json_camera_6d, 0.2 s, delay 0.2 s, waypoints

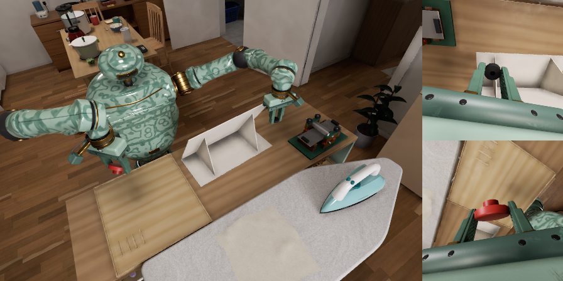R -285 83 726, 7 69 72, -95 -19 27, 54. L 261 -87 954, 6 70 72, -92 31 -23, 27. Base. Camera 889, -6 -69 -72
{"right": {"position": [-0.285, 0.083, 0.726], "rotation": [-0.318, 0.698, -0.642, -0.946, -0.186, 0.266], "gripper": 0.054}, "left": {"position": [0.261, -0.087, 0.954], "rotation": [0.380, 0.649, -0.660, -0.923, 0.309, -0.228], "gripper": 0.027}, "base": [0.000, 0.000, 0.000]}

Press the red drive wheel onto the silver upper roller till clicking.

{"right": {"position": [-0.284, 0.082, 0.726], "rotation": [-0.318, 0.700, -0.639, -0.946, -0.190, 0.263], "gripper": 0.044}, "left": {"position": [0.262, -0.087, 0.955], "rotation": [0.380, 0.649, -0.660, -0.923, 0.307, -0.229], "gripper": 0.000}, "base": [0.000, 0.104, 0.000]}
